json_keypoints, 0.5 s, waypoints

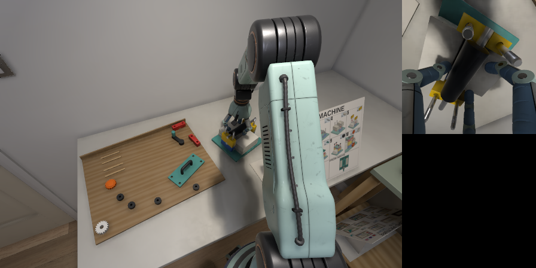R 407 -351 88, 0 -5 -100, 100 -2 0, 61, tips 0 -40 147, 32 19 146, -32 19 146. Base. Head -39 48. Camera 34 160 722, 52 -42 -74, -63 -78 0
{"arm": {"points": [407.3, -344.6, 207.6, 366.6, -350.2, 87.8, 447.4, -351.7, 87.7], "thumb": [0.0, -40.2, 146.6], "index": [32.2, 18.9, 146.2], "middle": [-32.5, 19.3, 146.3]}, "base": [0.0, 0.0, 0.000], "head": [-0.680, 0.838]}

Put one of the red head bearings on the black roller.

{"arm": {"points": [407.2, -344.6, 226.5, 366.9, -350.2, 106.8, 446.9, -351.7, 106.6], "thumb": [0.0, -38.0, 146.6], "index": [32.6, 19.3, 146.0], "middle": [-32.8, 19.7, 146.5]}, "base": [-0.2, 0.0, 0.000], "head": [-0.678, 0.838]}
